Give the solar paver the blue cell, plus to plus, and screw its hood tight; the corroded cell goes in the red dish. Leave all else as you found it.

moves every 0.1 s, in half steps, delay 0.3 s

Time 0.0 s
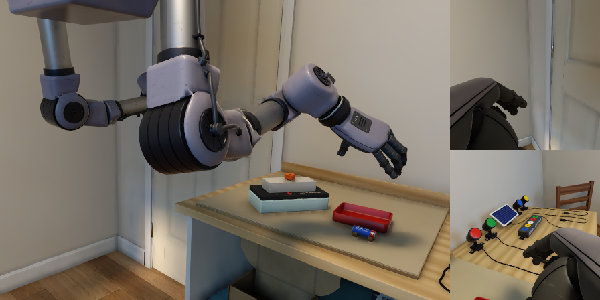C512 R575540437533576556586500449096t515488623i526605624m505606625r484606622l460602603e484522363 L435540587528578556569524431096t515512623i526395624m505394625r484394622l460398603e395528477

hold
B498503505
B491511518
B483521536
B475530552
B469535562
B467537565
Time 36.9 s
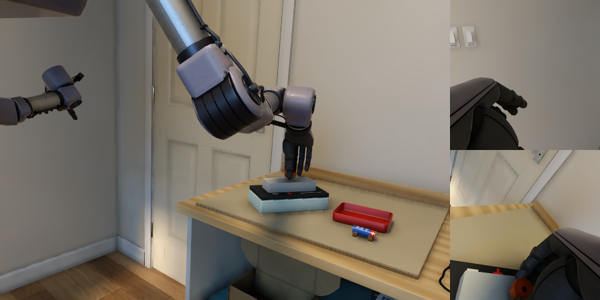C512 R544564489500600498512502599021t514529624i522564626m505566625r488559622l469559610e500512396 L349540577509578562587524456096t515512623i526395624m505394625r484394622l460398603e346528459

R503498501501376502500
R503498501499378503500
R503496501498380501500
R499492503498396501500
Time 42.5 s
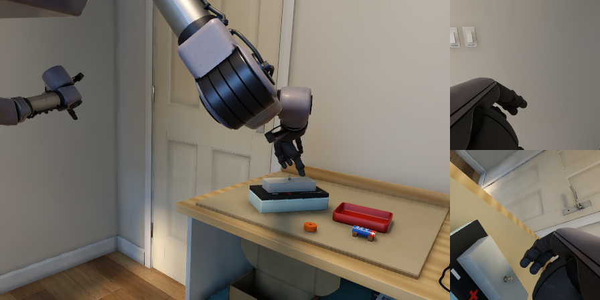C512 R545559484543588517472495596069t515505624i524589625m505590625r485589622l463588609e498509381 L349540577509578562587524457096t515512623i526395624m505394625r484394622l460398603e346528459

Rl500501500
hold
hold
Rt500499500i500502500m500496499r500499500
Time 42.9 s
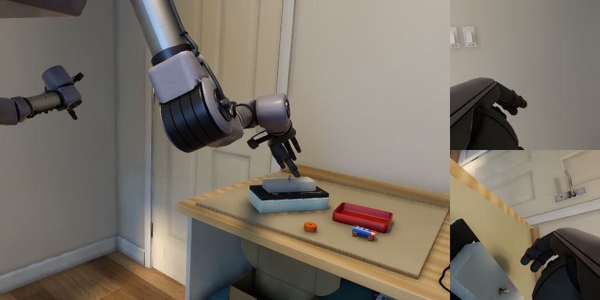C512 R544561489553584514484494599075t515502624i525592625m505592625r485592622l463590609e486518388 L349540577509578562587524457096t515512623i526395624m505394625r484394622l460398603e346528459

Rt500495501i500506501m500481492r501484497l501494502
R501500502t500490500i501510500m500459474r503461484l506472500
Rt501488498i501510499m500458459r503452460l510449481
Rm500474459r502467449l509454457
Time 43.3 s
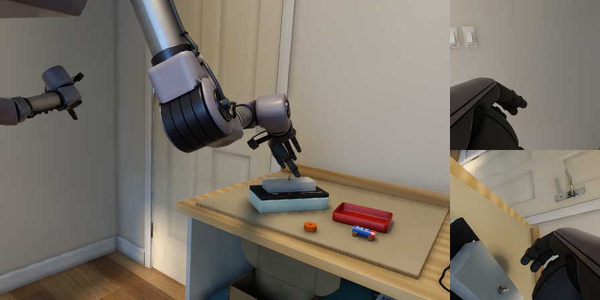C512 R544561489553583514484494599075t515502624i525592625m505591625r485592622l463591608e486519388 L349540577509578562587524456096t515512623i526395624m505394625r484394622l460398603e346528459

Rl504477453
Ri500501500
Rt500499500m500500497r500500496l500501491
Rm500500499l500501497
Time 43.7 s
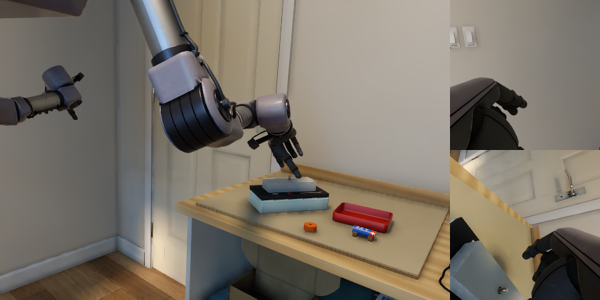C512 R544561489553583514484494599070t515490623i526604625m505545585r489541584l473540590e486519388 L349540577509578562587524456096t515512623i526395624m505394625r484394622l460398603e346528459

Rr500500499
hold
R500502500t500502501i500498501
R500504500
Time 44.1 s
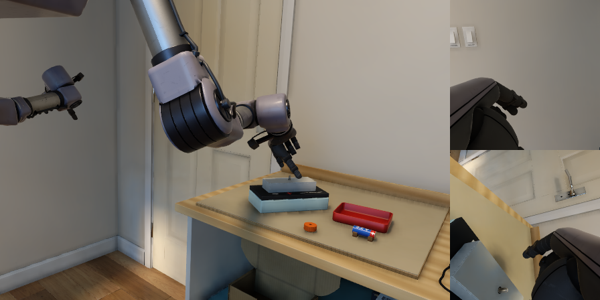C512 R544561489553583514484494599072t515487623i526605625m505544574r489540567l473537560e486519388 L349540577509578562587524456096t515512623i526395624m505394625r484394622l460398603e346528459

R500508500t500505501
R500510500t500501500i500498500
R500510500t500506502i500492502m500500499r500500499l500500499
R500510500t500503501i500498500m500499500r500499500l500500499
R500510500500498500500t500505501i500497500r500500501l500500501
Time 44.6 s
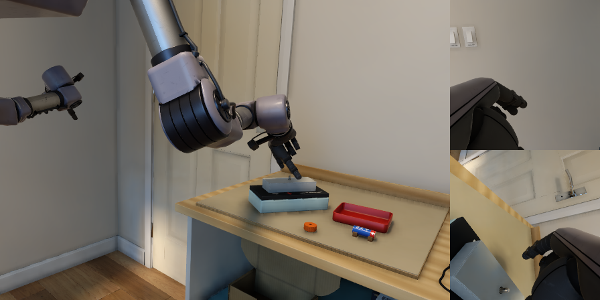C512 R544562489553583514484494599069t515489624i526603625m505544574r489540566l473538560e486519388 L349540577509578562587524456096t515512623i526395624m505394625r484394622l460398603e346528459

R500510500i500498499r500500501l500500501
R500510500i500496500
R500512500i500496500m500501500
R500512500t500502499i500495500
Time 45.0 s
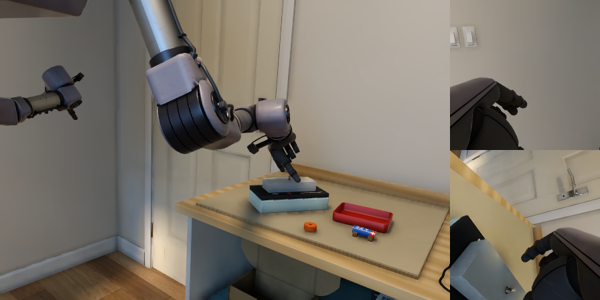C512 R544564489553583514484494598062t515494625i525598626m505543574r489540566l473538559e485519389 L349540577509578562587524456096t515512623i526395624m505394625r484394622l460398603e346528459

R500512500
R500512500t499503499i499496500
R499514498t499506500i499494500
R499514498t499508500i499491500
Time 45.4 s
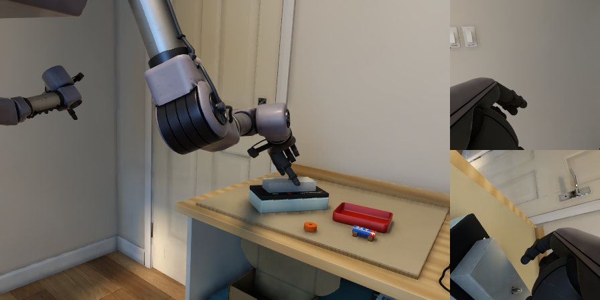C512 R544567489553583514483494598056t516497625i525593626m505544574r489540567l473538560e484520389 L349540577509578562587524456096t515512623i526395624m505394625r484394622l460398603e346528459

R500514500t500510500i499490500
R500510500t500511500i499489500
R500506500t500511500i499489500
Rt500510500i499495500
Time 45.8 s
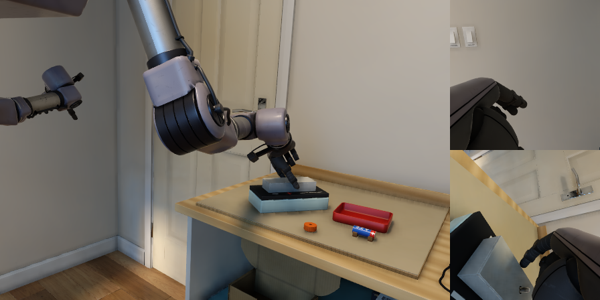C512 R544570489553583514483494598046t515503624i524585626m505544574r489540567l473538560e483520390 L349540577509578562587524456096t515512623i526395624m505394625r484394622l460398603e346528459

Rt500499500i500499500
Rt501502500i500494499m500500499r500500499l500500499
Rt501507499i499487497m500500497r500500497l500500497
Rt501513499i499485497
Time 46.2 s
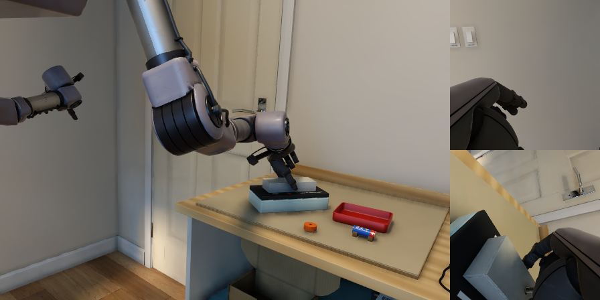C512 R544571489553583514483494598031t514514625i523575626m505544574r489540567l473538560e482521391 L349540577509578562587524456096t515512623i526395624m505394625r484394622l460398603e346528459

R500494500t501513498m500500497r500500497l500500497
R500474500t501515498i499485497m500500497r500500497l500500498
R500452500m500500497r500500497l500500498
R501442502t502515498m500500497r500500497l500500498
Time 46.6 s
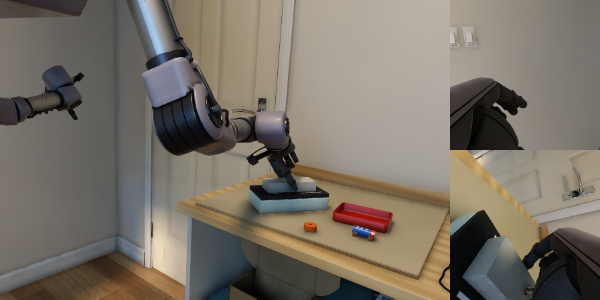C512 R544571489553583514483494598030t515513625i523573625m505544572r489540564l473538558e482521391 L349540577509578562587524456096t515512623i526395624m505394625r484394622l460398603e346528459

R497446510m500500497r500500497l500500498
R493468526
R487492545m500500497r500501497l500501498
R481524569
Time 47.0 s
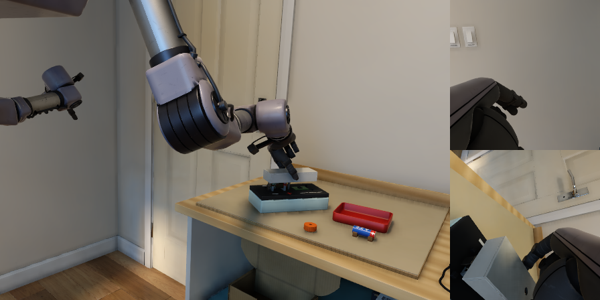C512 R544563489553583514483494598030t514514624i523573626m505544568r489540561l473538555e485519388 L349540577509578562587524456096t515512623i526395624m505394625r484394622l460398603e346528459

R475546586i499484496m500500497l500501498
R473566592m500501498r500501499
R475574582
R480574565t503515498m500501499r500502499l500501499
